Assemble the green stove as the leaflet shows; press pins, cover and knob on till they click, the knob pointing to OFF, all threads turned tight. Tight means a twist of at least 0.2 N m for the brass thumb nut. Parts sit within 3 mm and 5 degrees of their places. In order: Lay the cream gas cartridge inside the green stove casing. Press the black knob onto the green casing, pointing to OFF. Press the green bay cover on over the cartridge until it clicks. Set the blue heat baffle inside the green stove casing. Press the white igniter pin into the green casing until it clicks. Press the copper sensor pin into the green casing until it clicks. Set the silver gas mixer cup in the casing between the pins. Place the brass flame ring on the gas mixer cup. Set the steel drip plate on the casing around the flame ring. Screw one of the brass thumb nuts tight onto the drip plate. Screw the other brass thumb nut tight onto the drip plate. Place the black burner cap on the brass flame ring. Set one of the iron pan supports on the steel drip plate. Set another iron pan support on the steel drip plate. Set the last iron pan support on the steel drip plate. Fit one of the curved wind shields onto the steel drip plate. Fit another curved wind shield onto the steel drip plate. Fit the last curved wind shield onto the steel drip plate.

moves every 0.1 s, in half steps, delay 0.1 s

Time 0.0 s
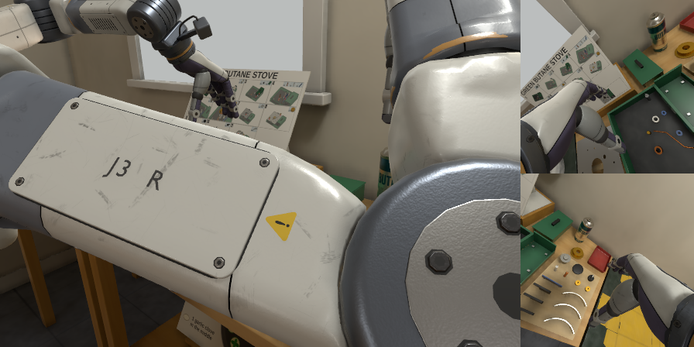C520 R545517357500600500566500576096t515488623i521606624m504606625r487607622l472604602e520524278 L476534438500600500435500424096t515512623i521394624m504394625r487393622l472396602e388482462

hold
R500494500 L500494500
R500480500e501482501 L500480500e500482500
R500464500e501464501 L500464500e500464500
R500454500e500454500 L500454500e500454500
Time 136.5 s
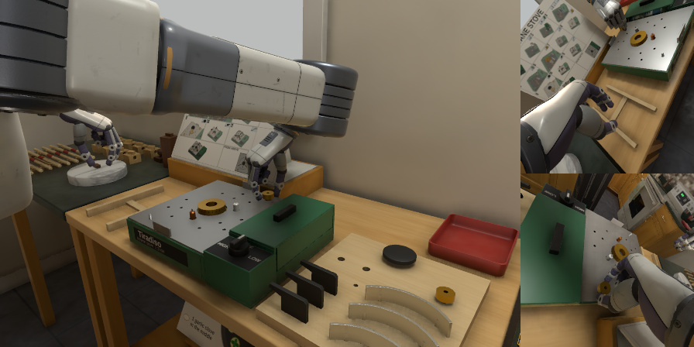C520 R503579439500600500410500457014t517527625i515569625m507544574r490540566l478539559e520517374 L404561456500600500404500473024t515473624i524433626m506433625r490459566l479461559e302496436

Rt497500499
Rt497500500
hold
hold
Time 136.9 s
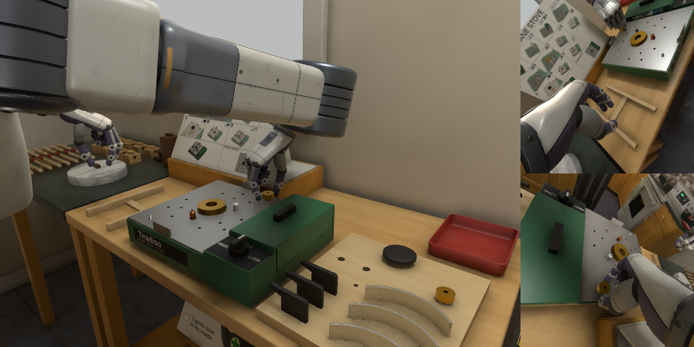C520 R503579439500600500410500457015t514526624i515569625m507544574r490540566l478539559e520517374 L404561456500600500404500473024t515473624i524433626m506433625r490459566l479461559e302496436

R524496490
R541494484t501500500
R524496496
R490498518t502499500i501496500
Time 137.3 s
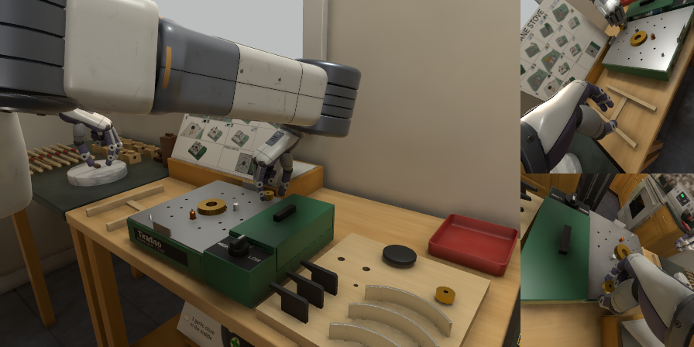C520 R507578437500600500410500457017t514526624i514573626m507544574r490540566l478539559e521517373 L404561456500600500404500473024t515473624i524433626m506433625r490459566l479461559e302496436

R481500540i501494500
R483500551i500494499
R468502524i500492499e485496519
R449502489i500492499e517500483
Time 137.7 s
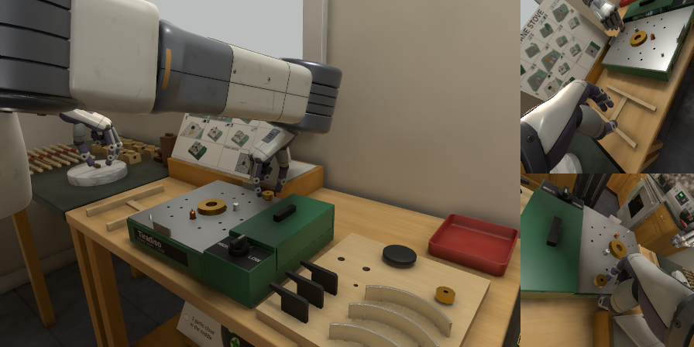C520 R504578444500600500410500457016t515525624i515569625m507544574r490540566l478539559e516517379 L404561456500600500404500473024t515473624i524433626m506433625r490459566l479461559e302496436

R470500465i500499500
R507498459i500502500
R521500456
R518502453
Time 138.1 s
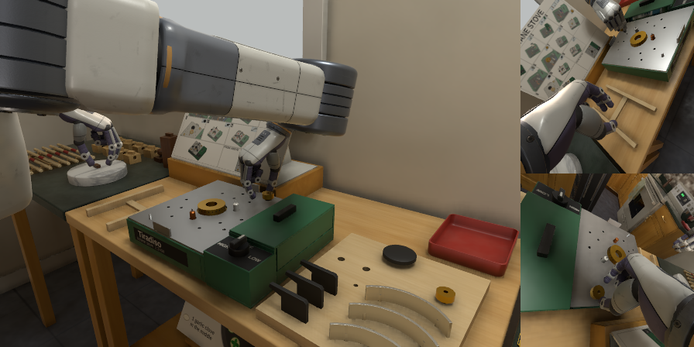C520 R500578438501600501410501457019t509522624i515567625m507544574r490540566l478539559e520517374 L404561456500600500404500473024t515473624i524433626m506433625r490459566l479461559e302496436

R535502476t509507500
R552500507t508511499
R526498531
R485500538t499501500
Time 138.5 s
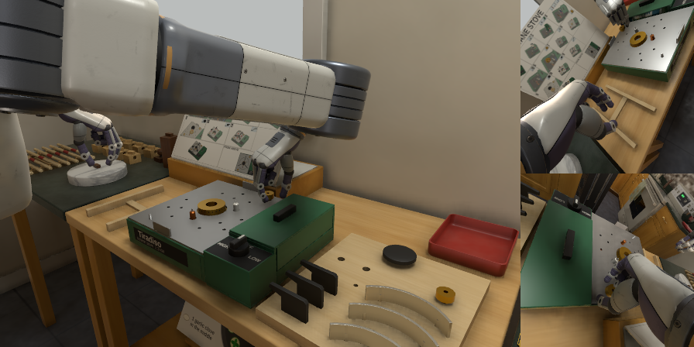C520 R508578435500600500410500457015t517526624i515568625m507544574r490540566l478539559e523517370 L405561456500600500404500473024t515473624i524433626m506433625r490459566l479461559e302496436

R476502544t498499500
R488500550i499498500
R472502523t499499500i499496499
R449502489500500500500i499495499e517500480
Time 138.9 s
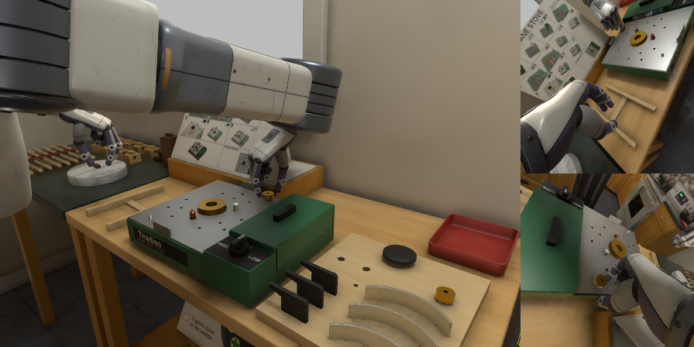C520 R504578444500600500410500457016t515526624i515570626m507544574r490540566l478539559e516517379 L404561456500600500404500473024t515473624i524433626m506433625r490459566l479461559e302496436

R471500466i500499500
R514498463
R522500457
R514502452t505501500
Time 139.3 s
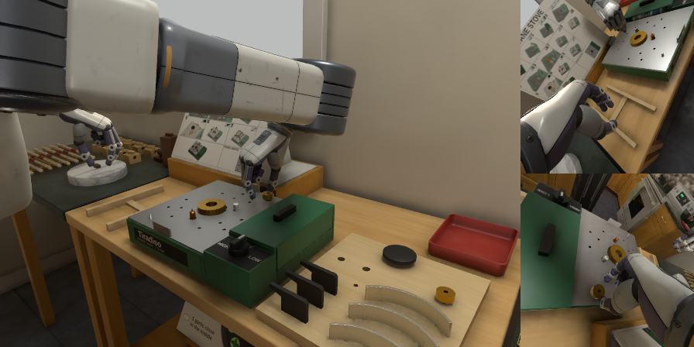C520 R501578438500600501410500457020t509521624i515569625m507544574r490540566l478539559e521517373 L404562456500600500404500473024t515473624i524433626m506433625r490459566l479461559e302496436

R529502473t507505500
R551500505t508510500
R527498529t503506500
R486500537t500501500
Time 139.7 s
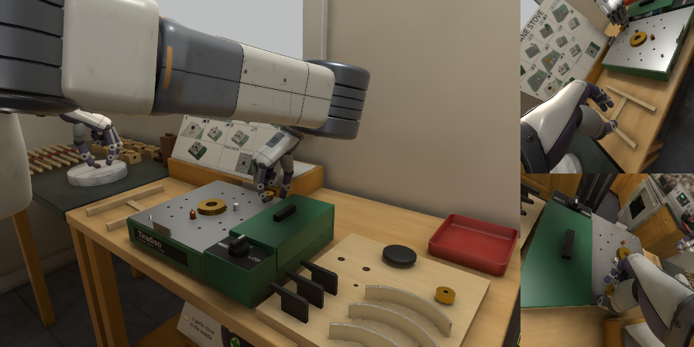C520 R508578436500600500410500457015t517526625i515569626m507544574r490540566l478539559e521517372 L405561456500600500404500473024t515473624i524433626m506433625r490459566l479461559e302496436

R478502545t498499500
R488500550
R471500524i499495499
R449502489e518502479
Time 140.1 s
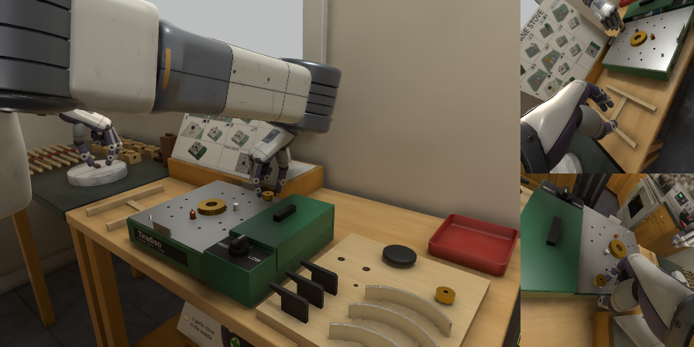C520 R504578444500600500410500457016t515526625i515570626m507544574r490540566l478539559e516517379 L404561456500600500404500473024t515473624i524433626m506433625r490459566l479461559e302496436

R471502466i500499500
R512500462
R522498457
R514500452t505501500
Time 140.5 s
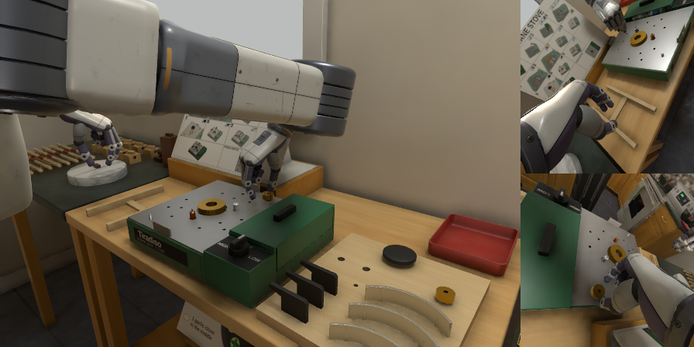C520 R500578439500600501410500457018t510523624i515568625m507544574r490540566l478539559e520517375 L404561456500600500404500473024t515473624i524433626m506433625r490459566l479461559e302496436

R529500473t507505500
R550500504t508509499
R527500529t503506499
R486502537t500501500
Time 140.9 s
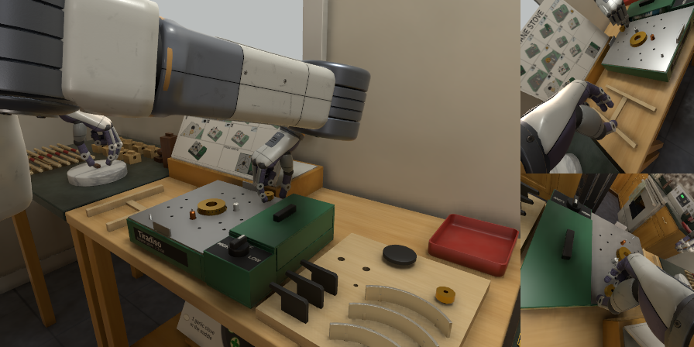C520 R508578436500600500410500457015t517526624i515568626m507544574r490540566l478539559e521517372 L404561456500600500404500473024t515473624i524433626m506433625r490459566l479461559e302496436

R478502545t498499500
R489500551
R472500523e483494520
R448502488i500496499e518500479
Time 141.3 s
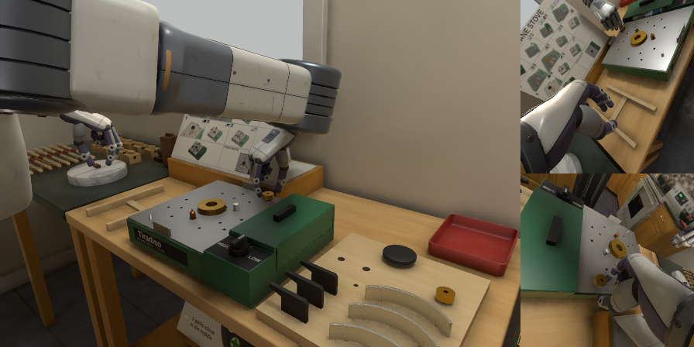C520 R504579444500600500410500457016t515525624i515570626m507544574r490540566l478539559e516517379 L404561456500600500404500473024t515473624i524433626m506433625r490459566l479461559e302496436

R470500465i500499500
R512500462
R525500457
R517502452
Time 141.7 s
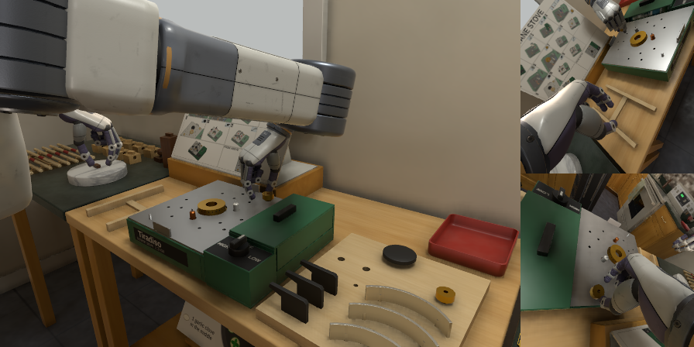C520 R500579439500600501410500457016t508525624i515568626m507544574r490540566l478539559e519517375 L404561456500600500404500473024t515473624i524433626m506433625r490459566l479461559e302496436

R535500470t512501501
R555500501t516507501
R530500524t511508500
R488500535t501502500
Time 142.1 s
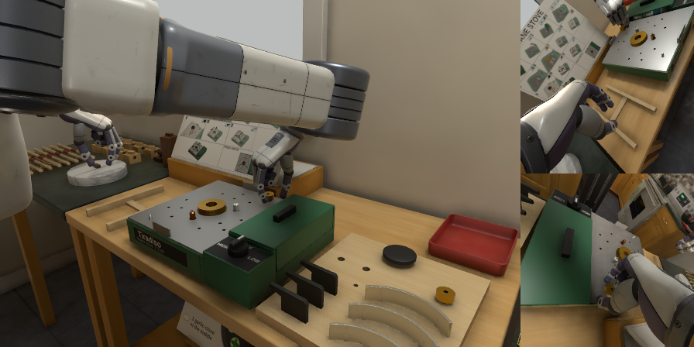C520 R508579436500600500410500457017t518525625i515570626m507544574r490540566l478539559e521517372 L405561456500600500404500474024t515473624i524433626m506433625r490459566l479461559e302496436

R476502547t497500500
R492500551
R496502516i500495499
R488502472i500497499e529498467
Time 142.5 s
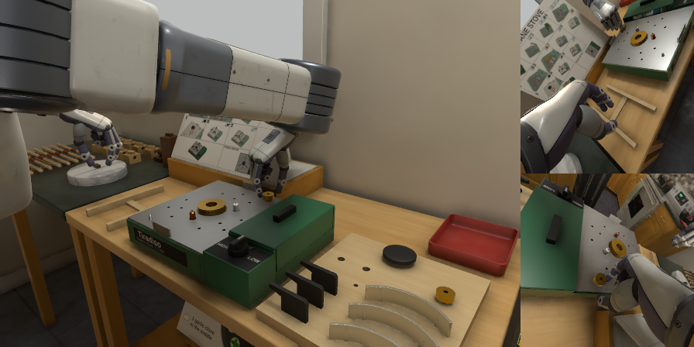C520 R505579444500600500410500457016t516525625i515569626m507544574r490540566l478539559e516517379 L404562456500600500404500473024t515473624i524433626m506433625r490459566l479461559e302496436

R487500462t499500500
Ri500501500
R497500497i500501500
hold
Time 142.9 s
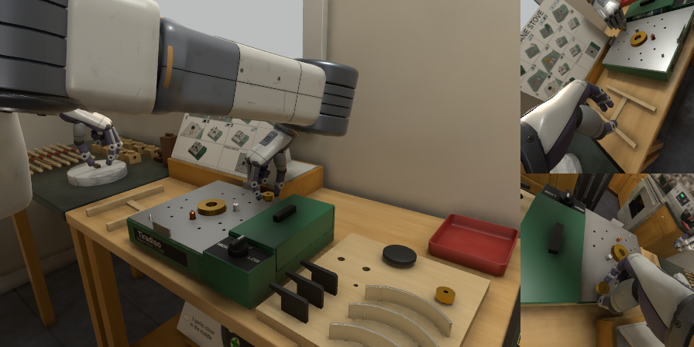C520 R503579438500600500410500457016t515525625i515568625m507544574r490540566l478539559e520517374 L405561456500600500404500473024t515473624i524433626m506433625r490459566l479461559e302496436

hold
hold
hold
R503500497
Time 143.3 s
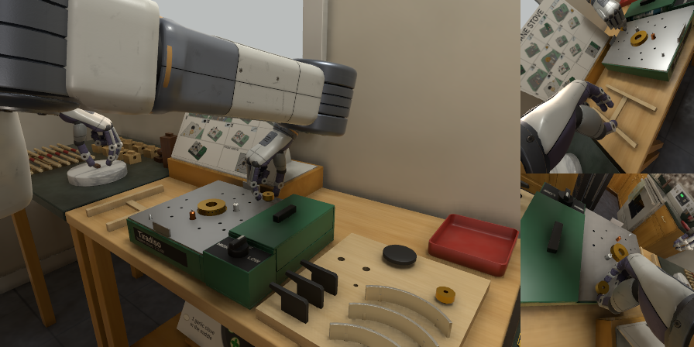C520 R503579439500600500410500457016t515525625i515568625m507544574r490540566l478539559e520517374 L404561456500600500404500473024t515473624i524433626m506433625r490459566l479461559e302496436

hold
hold
hold
R500500497t500506500i500496500
R499500496500502500500
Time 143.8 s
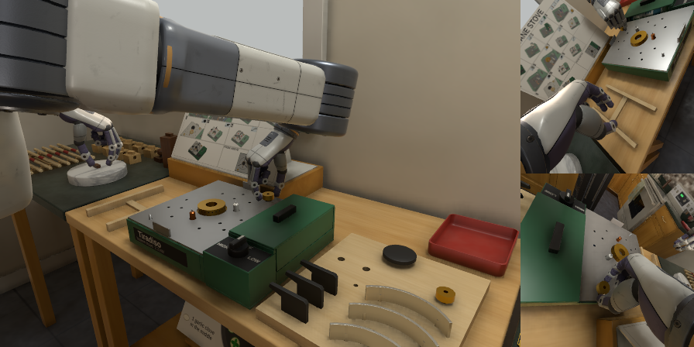C520 R503579438500600500410500457016t515525625i515568625m507544574r490540566l478539559e520517374 L404561456500600500404500473024t515473624i524433626m506433625r490459566l479461559e302496436

Rt500503500i500496500
Rt501500499i500496500
R499502499500512500500t501508498i500496499
R500502500500522500500t502521494i502485495m500500497r500500498l501501499
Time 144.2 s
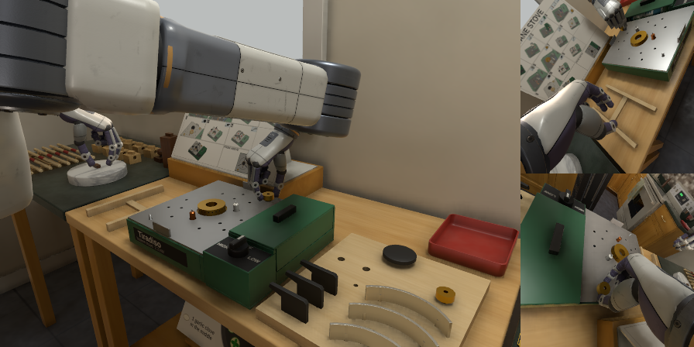C520 R503579438500600500409500458013t514526625i515565625m507544574r490540566l478539559e521517373 L405561456500600500404500473024t515473624i524433626m506433625r490459566l479461559e302496436

R500500500499530501500t503533488i504475489r500500497l501500497
R500500500499530501500t505536485i505472487m500500497
R499500499500530500500t505531488i504475490m500500497r500500497l500500497
R497498500500532500500t507532487i505474489m500500497r500500497
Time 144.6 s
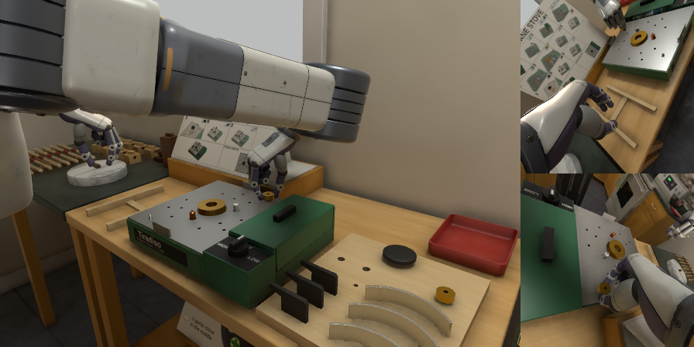C520 R503579438500600499403500474009t512529624i515563625m507544572r490540563l479539557e523518369 L405561456500600500404500474024t515473624i524433626m506433625r490459566l479461559e302496436

R499500499500532500500t507529489i499476490m500500497l501501498
R500498497500530500500t514530488i494477488m500500497r500500497l501501498
R499498501503530500500t515533486i502473487m500500497l500501498
R499498504500530500500t514534486i505473488m500500497r500501497l500500498e517494472
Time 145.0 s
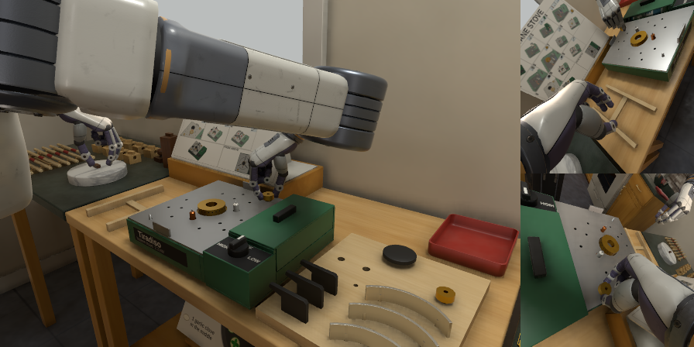C520 R503579437500600499400500495008t508530624i515562625m507544568r490540560l479540554e526519364 L405561456500600500404500474024t515473624i524433626m506433625r490459566l479461559e302496436

R499498501500532500500i505474488m500500497l500500498
R499498501500532500500t513533486i503473487m500500497l500501498
R499498499501532501500t514533486m500501498r499501499
R499498499501528501500
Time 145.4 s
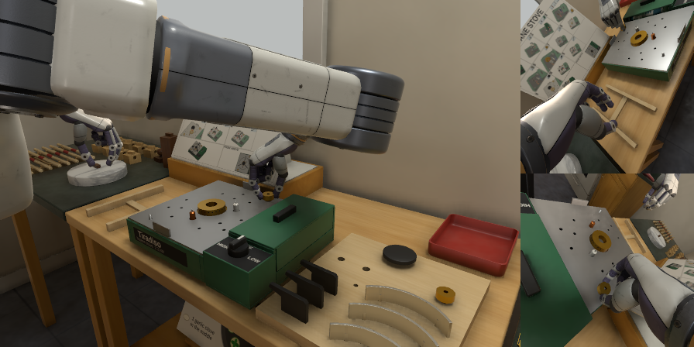C520 R503579438500600499401500516008t510530624i518562625m507544564r491541557l479541552e530519359 L405562456500600500404500473024t515473624i524433626m506433625r490459566l479461559e302496436

R497498500500520500500
Rt515534486r500501499
hold
Rt517534486i502474488r500501499
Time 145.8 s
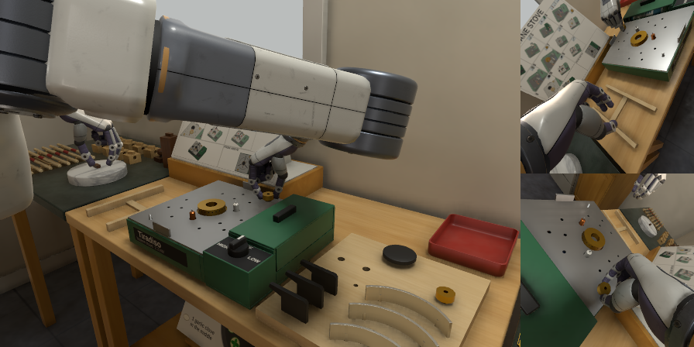C520 R503579438500600499404500529008t509530624i518562625m507545563r490542557l478541551e531519355 L405561456500600500404500473024t515473624i524433626m506433625r490459566l479461559e302496436

hold
R499498499500504500500t518543478i505466481
R500498500500514500500t518545475i506464479r500501500
R499498501500522500500t518546475
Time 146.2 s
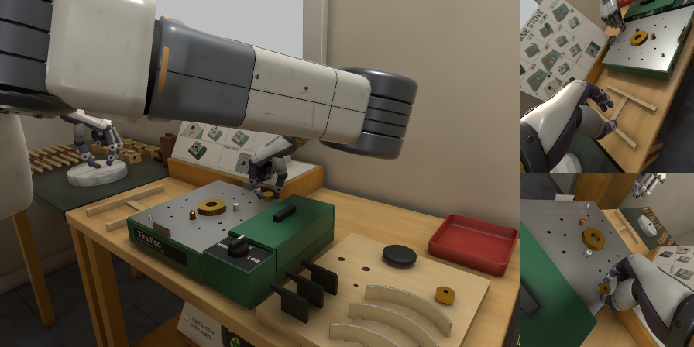C520 R503579438500600499405500530009t510530624i517562625m507545563r490543556l478541551e531519355 L405561456500600500404500473024t515473624i524433626m506433625r490459566l479461559e302496436

R499498501501526501500i507464480
R500498500501528501500
R499498501500528500500
R499498501500528500500
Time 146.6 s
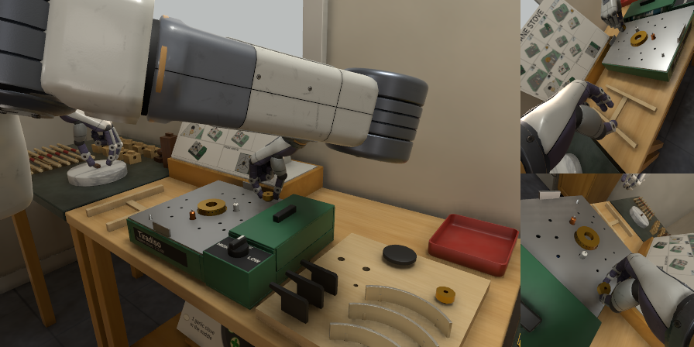C520 R503579438500600500411500546009t510530624i517562625m507545563r490543556l478541551e533519350 L405561456500600500404500474024t515473624i524433626m506433625r490459566l479461559e302496436

R499498501500528500500t519546474e510488479
R500498500500528500500
R499498501500526500500
R499498501501522501500
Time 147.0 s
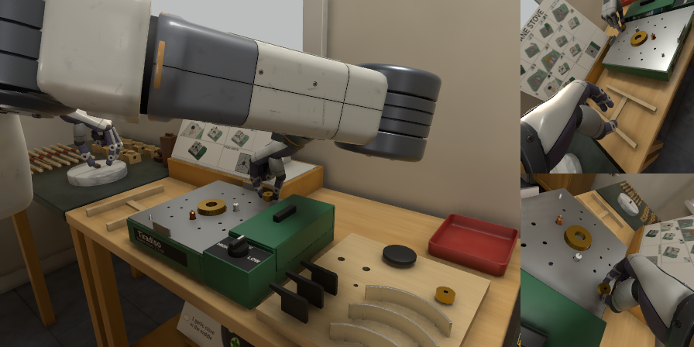C520 R503579438500600499420500559009t510530624i517562625m507545563r490543556l478541551e535517347 L405561456500600500404500473024t515473624i524433626m506433625r490459566l479461559e302496436

hold
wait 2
Rt512525491i502480492
Rt500501500i500500501
R500496500t500498500i500502500
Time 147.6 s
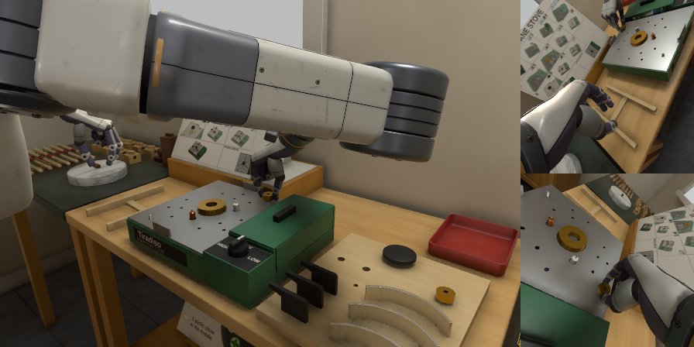C520 R503579438499600500425499566009t509529624i517562625m507545563r490543556l478541551e535517345 L405561456500600500404500473024t515473624i524433626m506433625r490459566l479461559e302496436

R500490500t501496500i501504500
R500474500t504489500i500511500m500499503r500499502l500499501
R503452497t506490500i499513500m500499507r500500504l501497503
R517436480499498499500t505494500i498507500m500498507r500499504l500498505
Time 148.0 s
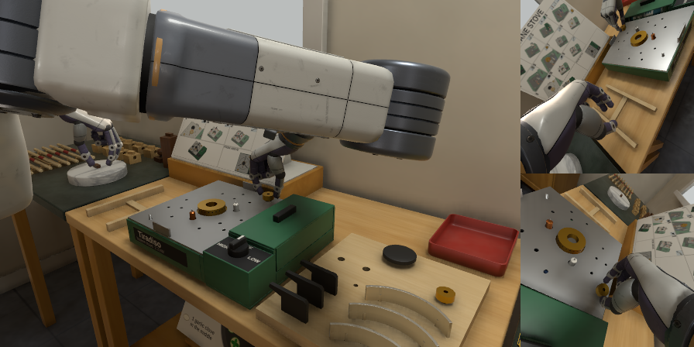C520 R503576438499600500425499567020t510521624i517570625m507544565r490543557l478541551e536515345 L404561456500600500404500473024t515473624i524433626m506433625r490459566l479461559e302496436

R535436459499494499500t504500500i499501500m500499507
R562456429500490500500r500497504l500500502
R583482405500486500500t501502500m500501503r500498504l500501503e518478414
R595498392500484500500r500499504e513480407
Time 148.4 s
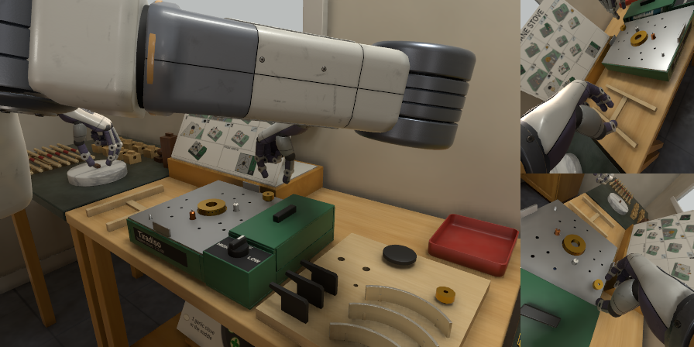C520 R509565431500600500423500564024t515519624i515574625m507543572r490541561l478539556e538512338 L404562456500600500404500473024t515473624i524433626m506433625r490459566l479461559e302496436

R595500392500484500500t500501500r500500502e508482412
R595502392499484501500m499500501r500500502l501500501e502486418
R595502392499484501500e499484429
R595500392497484500500l500500501
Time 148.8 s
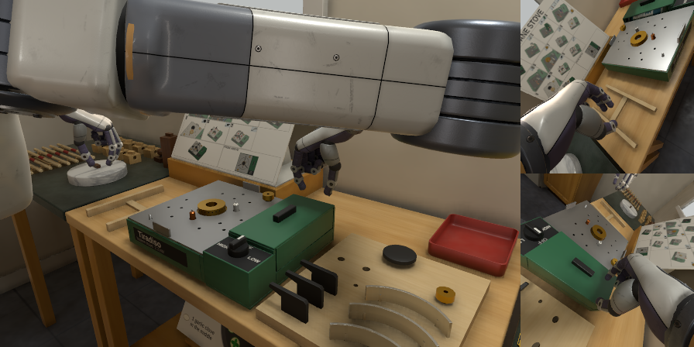C520 R528565410500600500417500556024t515520624i515573625m507544574r490540565l478540558e541508320 L404562456500600500404500473024t515473624i524433626m506433625r490459566l479461559e302496436

R597502390499484499500l500499501
R595500392500484500500
R595500392500484500500
R595500392499482499500
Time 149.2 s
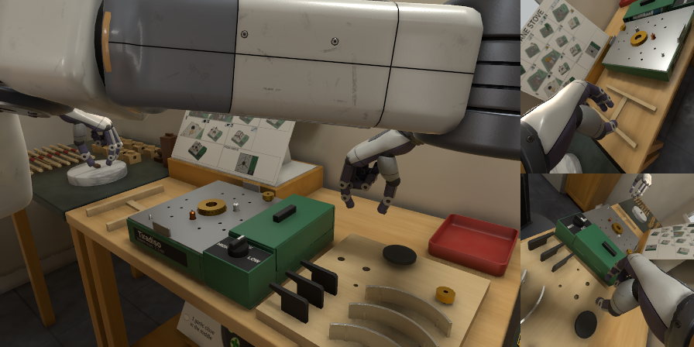C520 R549565386499600500411499545023t515520624i516573625m506544574r490540566l478539559e539504306 L404561456500600500404500473024t515473624i524433626m506433625r490459566l479461559e302496436

R592506395499482499500
R578532412499486499500
R557558433497490500500
R531574463497494500500
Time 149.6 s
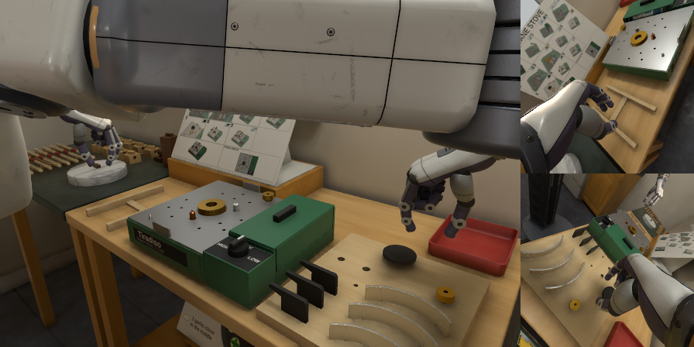C520 R565567369500600501407499537023t515520624i516573625m506544574r490540566l478539559e539504303 L404561456500600500404500473024t515473624i524433626m506433625r490459566l479461559e302496436

R513572487
R503546500
hold
R499502501
